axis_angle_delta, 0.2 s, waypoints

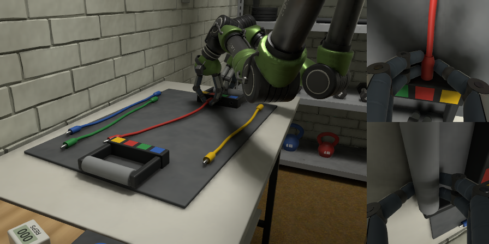R 458 -326 29, 18 38 -91, 0 92 39, 26, tips 0 -24 144, 12 20 145, -12 20 145. L 462 -193 30, -9 2 -100, 100 -1 -9, 11, tips 0 15 145, 12 -13 146, -12 -13 146. Base. Camera 34 751 349, 45 -81 -36, -87 -49 1

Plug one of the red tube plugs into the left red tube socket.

right position: 0.0 0.2 0.0; rotation: -0.81 0.43 -0.40 0.2; gripper: 1.2; thumb: 0.0 3.7 -2.0; index: 0.0 -3.1 -1.5; middle: 0.0 -3.2 -1.6
left position: 0.0 -0.3 0.1; gripper: 0.0; thumb: 0.0 -3.7 -2.6; index: 0.0 3.1 -1.7; middle: 0.0 2.9 -1.6
base: 0.0 0.0 0.0
